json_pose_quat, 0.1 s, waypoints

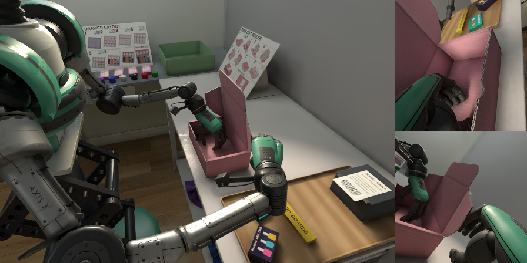R 555 -182 901, 27 59 -76, 32 69 65, 34, tips 15 22 124, 20 71 125, 4 71 126, -13 71 121, -27 74 109. L 485 22 797, 0 0 -100, -64 77 0, 32, tips 15 -21 124, 21 -68 124, 4 -68 124, -12 -72 122, -28 -74 110. Base. Camera 274 -613 1346, 20 78 -59, 96 -27 -3
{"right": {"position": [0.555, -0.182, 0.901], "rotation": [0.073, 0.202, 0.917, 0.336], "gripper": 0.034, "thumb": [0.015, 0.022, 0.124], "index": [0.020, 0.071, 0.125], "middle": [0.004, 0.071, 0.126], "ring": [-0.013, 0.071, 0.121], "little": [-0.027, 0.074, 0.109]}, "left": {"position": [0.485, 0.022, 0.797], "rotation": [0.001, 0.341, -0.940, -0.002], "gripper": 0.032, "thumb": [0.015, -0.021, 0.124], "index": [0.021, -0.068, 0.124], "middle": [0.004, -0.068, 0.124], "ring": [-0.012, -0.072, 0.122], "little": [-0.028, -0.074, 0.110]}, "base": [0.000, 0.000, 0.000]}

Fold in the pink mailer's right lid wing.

{"right": {"position": [0.535, -0.169, 0.905], "rotation": [0.078, 0.265, 0.921, 0.275], "gripper": 0.035, "index": [0.021, 0.072, 0.125]}, "left": {"position": [0.485, 0.023, 0.779], "rotation": [0.001, 0.341, -0.940, 0.003], "gripper": 0.017, "thumb": [0.015, -0.030, 0.123], "index": [0.021, -0.066, 0.124], "middle": [0.004, -0.070, 0.125], "ring": [-0.013, -0.073, 0.122], "little": [-0.028, -0.075, 0.109]}, "base": [0.000, 0.001, 0.000]}
